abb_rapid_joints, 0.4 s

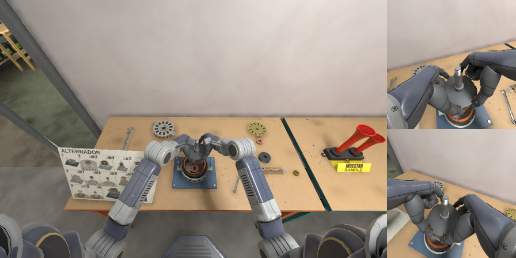R joints 20 11 -35 100 22 -65 21, 486 -30 214, -4 48 -87, 100 7 -1, 55, tips 13 -1 125, 13 93 125, 6 45 62, -10 43 56, -22 42 51. L joints 27 12 -52 101 10 -62 42, 485 7 213, 3 -48 -88, -100 -6 0, 56, tips 13 2 125, 13 -91 125, 6 -45 62, -10 -43 56, -22 -42 51. Torso joints 804. Base. Head 0 50. Camera 112 1 811, 64 0 -77, 0 -100 0
T_ROB_R: MoveAbsJ [19.8,10.5,-34.9,99.7,22.2,-65.5,21.5], vmax, fine, tool0;
T_ROB_R: g_MoveTo 55.2;
T_ROB_R: Set_thumb [13.2,-1.0,124.7];
T_ROB_R: Set_index [12.5,93.1,125.3];
T_ROB_R: Set_middle [6.2,45.2,62.3];
T_ROB_R: Set_ring [-9.7,43.1,55.8];
T_ROB_R: Set_little [-22.2,42.0,51.1];
T_ROB_L: MoveAbsJ [26.8,11.7,-52.5,100.8,10.2,-62.1,41.5], vmax, fine, tool0;
T_ROB_L: g_MoveTo 55.5;
T_ROB_L: Set_thumb [13.5,2.5,124.7];
T_ROB_L: Set_index [13.1,-91.1,125.5];
T_ROB_L: Set_middle [6.0,-45.0,62.4];
T_ROB_L: Set_ring [-10.4,-42.8,56.0];
T_ROB_L: Set_little [-22.0,-41.6,50.6];
Set_torso [804.3];
Set_base [0.0,0.0,0.0];
Set_head [0.1,49.9];

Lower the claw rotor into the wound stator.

T_ROB_R: MoveAbsJ [19.3,6.8,-35.0,94.2,21.8,-57.0,18.1], vmax, fine, tool0;
T_ROB_R: g_MoveTo 39.9;
T_ROB_R: Set_thumb [19.9,36.0,122.6];
T_ROB_R: Set_index [16.9,56.2,122.5];
T_ROB_R: Set_middle [6.2,45.3,62.2];
T_ROB_R: Set_ring [-9.8,43.3,55.6];
T_ROB_R: Set_little [-21.9,42.1,51.2];
T_ROB_L: MoveAbsJ [29.2,6.0,-51.7,95.6,9.8,-53.7,35.5], vmax, fine, tool0;
T_ROB_L: g_MoveTo 40.5;
T_ROB_L: Set_thumb [20.3,-34.5,123.7];
T_ROB_L: Set_index [18.0,-55.4,121.6];
T_ROB_L: Set_ring [-10.7,-42.3,55.8];
T_ROB_L: Set_little [-21.3,-40.7,51.3];
